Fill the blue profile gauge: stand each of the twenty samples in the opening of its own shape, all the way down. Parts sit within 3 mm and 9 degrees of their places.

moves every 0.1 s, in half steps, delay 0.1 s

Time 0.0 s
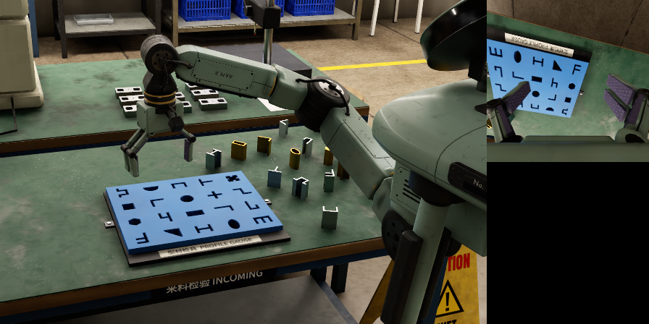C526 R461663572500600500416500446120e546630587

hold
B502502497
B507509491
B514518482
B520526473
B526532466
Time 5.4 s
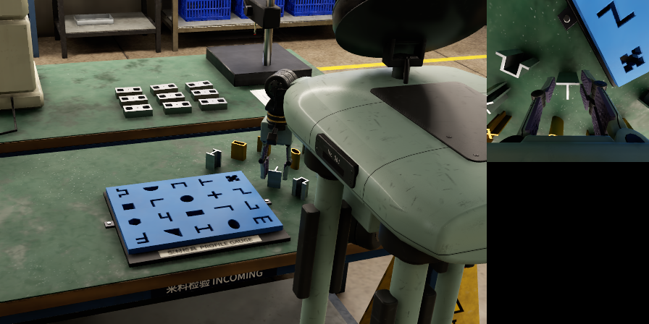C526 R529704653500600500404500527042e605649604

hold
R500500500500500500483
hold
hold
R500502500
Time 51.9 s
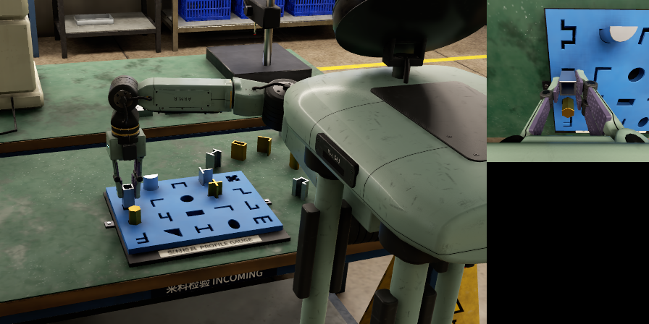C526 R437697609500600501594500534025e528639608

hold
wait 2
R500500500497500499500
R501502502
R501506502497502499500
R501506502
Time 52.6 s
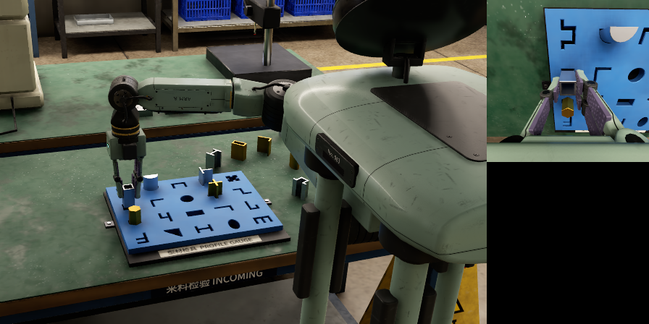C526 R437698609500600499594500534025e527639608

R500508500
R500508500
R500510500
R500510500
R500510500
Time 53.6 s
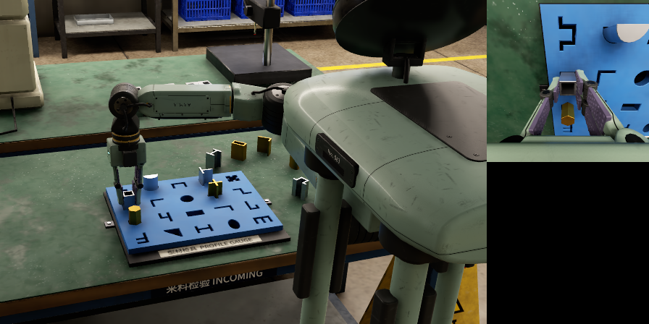C526 R437702609500600499594500533025e527642609

hold
hold
R500502500500500500510
R500502500500500500509
hold
hold
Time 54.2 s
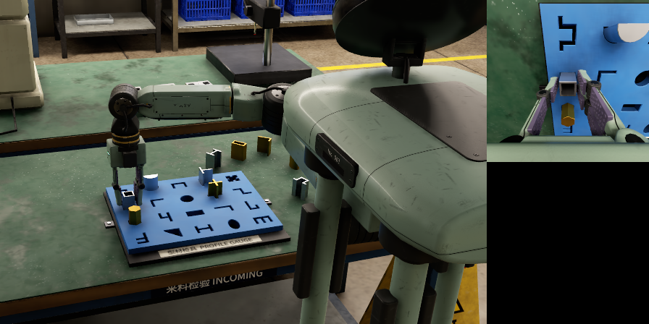C526 R437703609501600499594500533034e527642609

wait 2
R500488500
R500476500
R505458502
R516450505500500500504
R541464515500504500500
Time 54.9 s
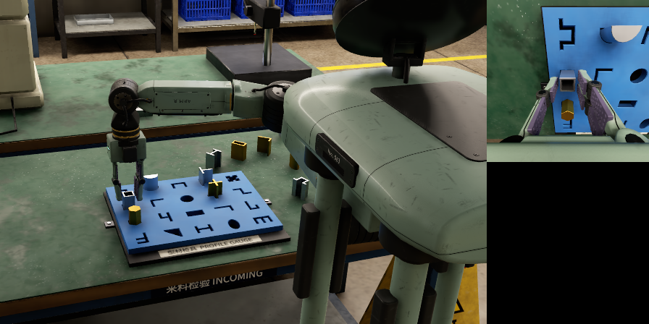C526 R438698609500600499594500533034e528640608

R567484522499506498500
R595496533499508498500
R610500536500508500500
R621500540500508500500
R624500541500508500500
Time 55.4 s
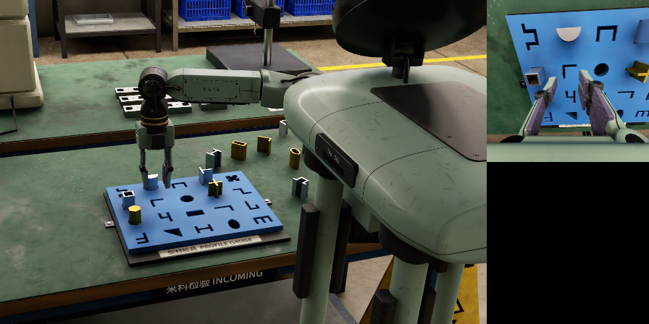C526 R457693615500600499596500528038e547635612

R622500541499510498500
R621500540499510498500
R621500540499510498500e611506484
R625500542500510500500
R621500540500508500500
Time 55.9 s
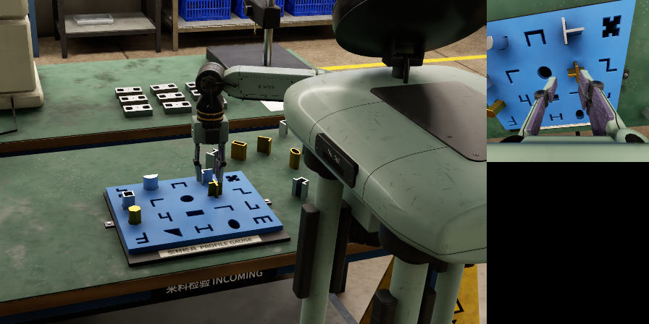C526 R489693626500600500598500520038e578635611

R621500540499508498500
R621500540499510498500
R621500540499510498500
R621500540500510500500
R622500541500510500500
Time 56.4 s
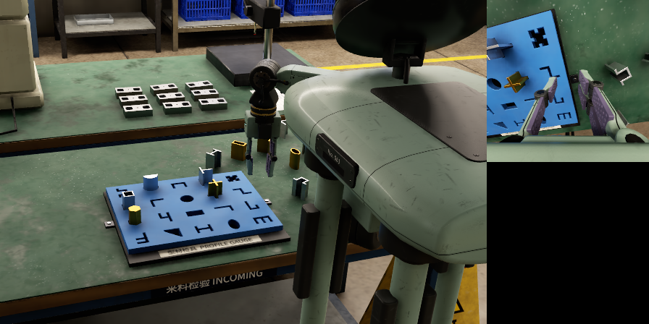C526 R521693636500600499599500512038e604636601

R624500541501510497500
R621500540501508497500
R616500538500508500500e553516458
R608502535500508500500
R583504527501506497500
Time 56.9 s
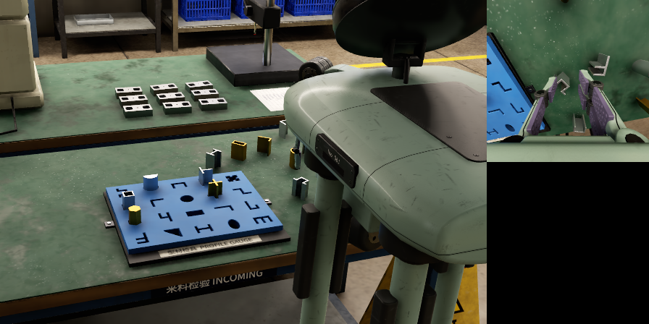C526 R552693647499600500600501504038e621639589

R554506518501504497500
R527510509
R511514504
R501510502
R498504501
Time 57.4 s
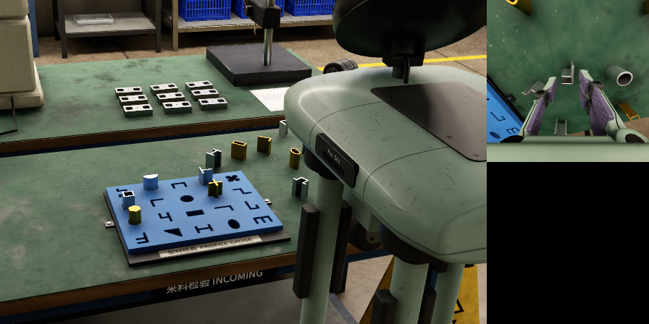C526 R565695651500600500600500500038e626641584

hold
hold
hold
R499506498
R499514498500502500500
R500526500
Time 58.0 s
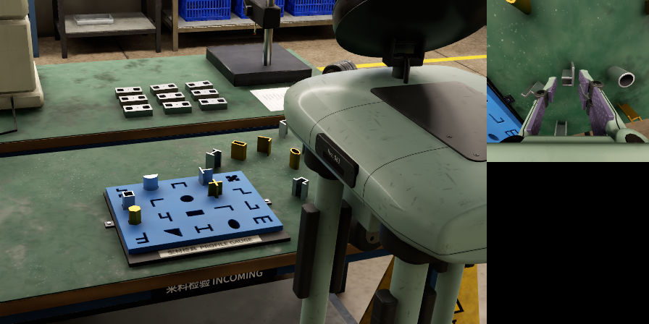C526 R565696651500600500600500500038e626641585

R500534500
R499534498
R500528500500500500492
R500520500
R500512500
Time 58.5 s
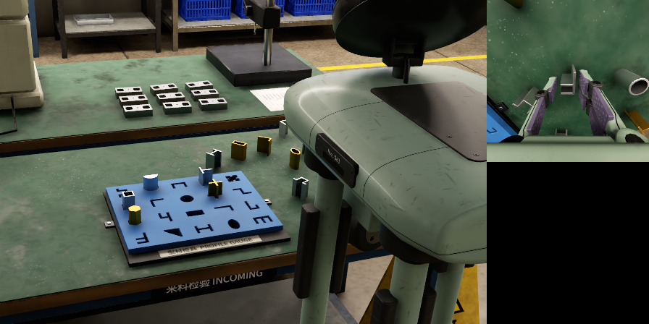C526 R565704651500600500600500499035e627645585

hold
hold
R500500500500500500483
hold
hold
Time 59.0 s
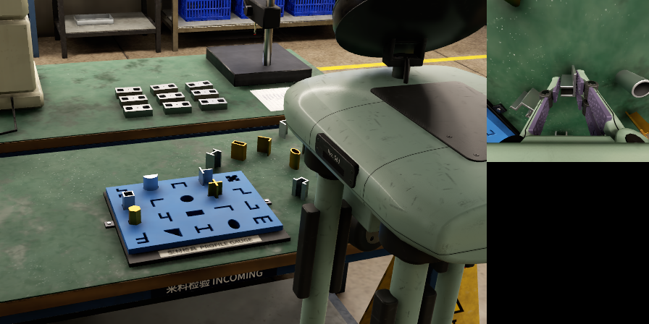C526 R565705651500600500600500499024e627646585

hold
R498502501
hold
hold
hold
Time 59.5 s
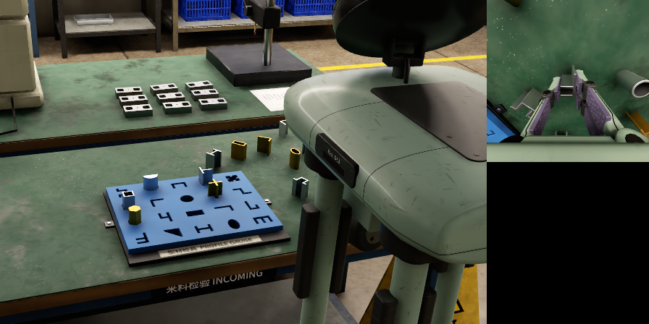C526 R565705651500600500600500499023e626646585

R500490500
R499476498
R496448496
R486424489
R463416476500496500500
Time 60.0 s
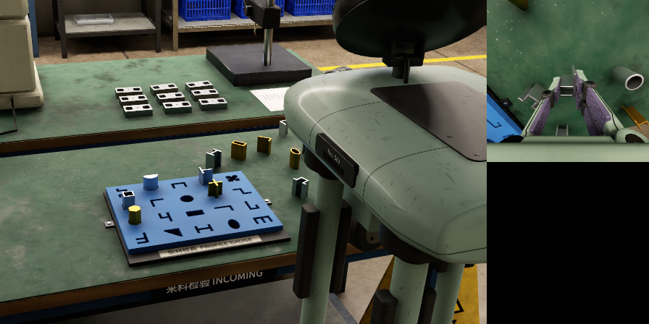C526 R564698650500600500600500499023e626643585

R436422458500494500500
R412446441500492500500
R399474433500492500500
R391492427498490501500e463488530
R391498427498490501500
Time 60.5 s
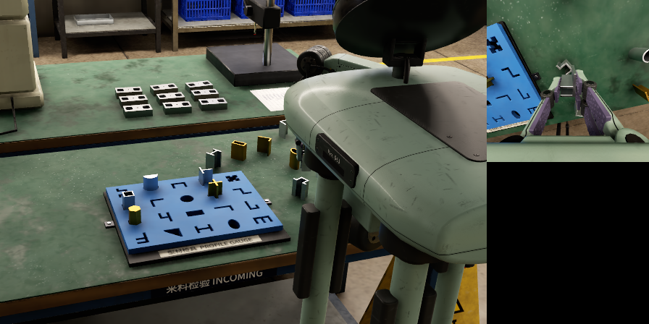C526 R544683637501600501600499505023e620633587

R392502429498490501500
R389502426498490501500
R391500425498490501500
R391500425499490503500e424502550
R391500427501492502500e412518556
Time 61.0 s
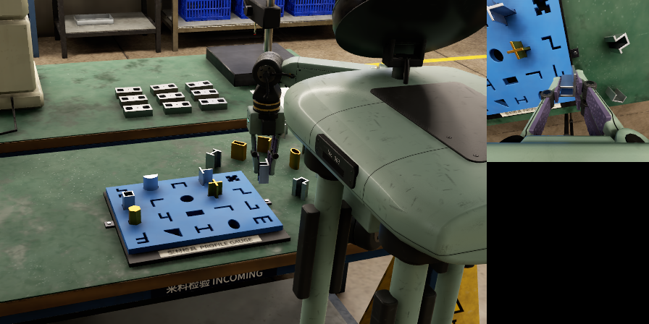C526 R516683618501600500599499515023e606628597

R390502428500492500500e405510551
R389500426498490501500
R389498426499490503500e392490530
R391500425501490502500e382514533
R391502427501490502500e376516525
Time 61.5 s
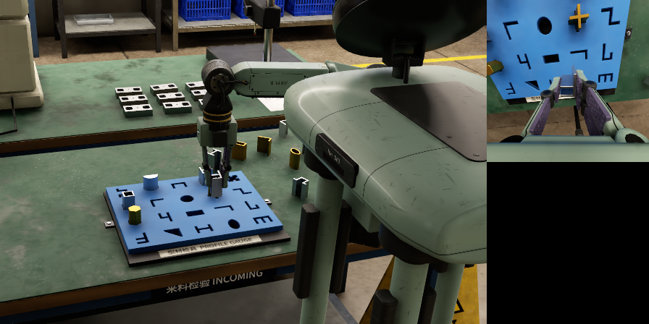C526 R487683598500600500597500523023e580628608

R392502429498490501500e379504510
R394504428498490501500e379494496
R397520429501492502500e383500490
R405538436501492502500e393510487
R426552452e417522491
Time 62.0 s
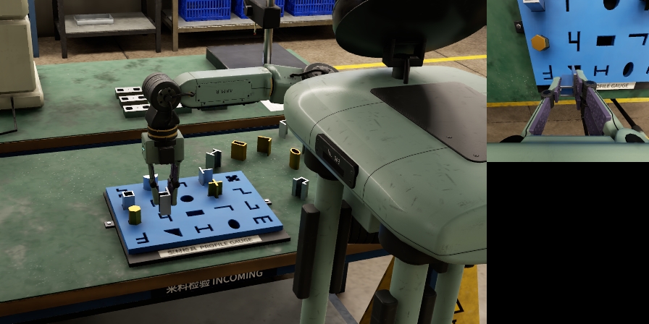C526 R459686579501600500595499531023e547630610

R450558467499496503500
R475544486
R491528496
hold
R501504502
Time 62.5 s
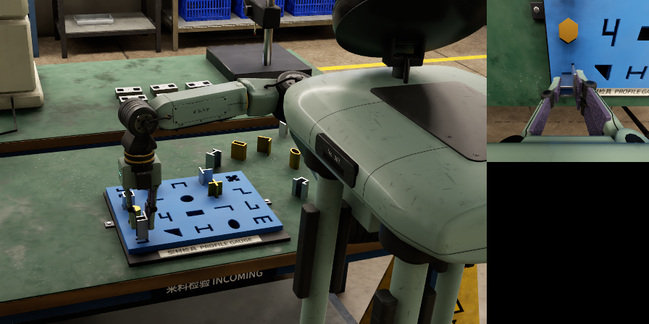C526 R450697573500600500594500533023e533635609

hold
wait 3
R500502500500498500500
R500504500
R500506500
R500508500
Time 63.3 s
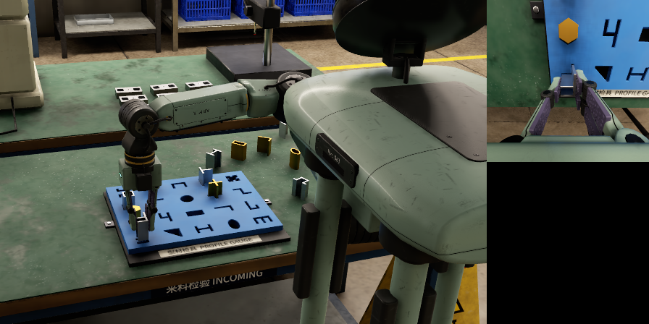C526 R450698573500600500594500534023e533635609

R500508500
R499510498
R499510498
R500512500
R501510502
